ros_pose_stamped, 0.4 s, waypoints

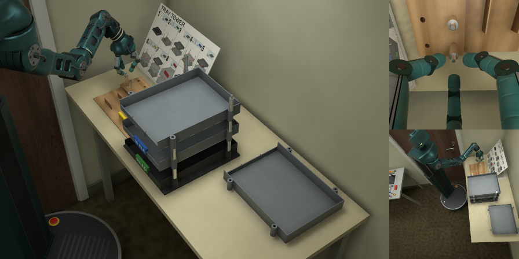R 243 521 108, 0 0 -100, -99 -16 0, 28, tips 0 -22 153, 19 11 152, -19 11 152. Base. Camera 695 -1142 1363, -7 73 -68, 100 10 0
pose: {position: {x: 0.2430, y: 0.5206, z: 0.1084}, orientation: {x: 0.763, y: -0.647, z: -0.001, w: 0.001}}
gripper: {position: 0.0278}
thumb: {thumb_x: 0.0000, thumb_y: -0.0223, thumb_z: 0.1527}
index: {index_x: 0.0195, index_y: 0.0113, index_z: 0.1522}
middle: {middle_x: -0.0189, middle_y: 0.0109, middle_z: 0.1522}
base: {forward: 0.0000, left: 0.0000, turn_left: 0.000}

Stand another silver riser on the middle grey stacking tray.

pose: {position: {x: 0.2450, y: 0.5214, z: 0.0641}, orientation: {x: 0.763, y: -0.647, z: -0.001, w: 0.001}}
index: {index_x: 0.0196, index_y: 0.0112, index_z: 0.1522}
middle: {middle_x: -0.0188, middle_y: 0.0113, middle_z: 0.1522}
base: {forward: -0.0001, left: 0.0000, turn_left: 0.000}
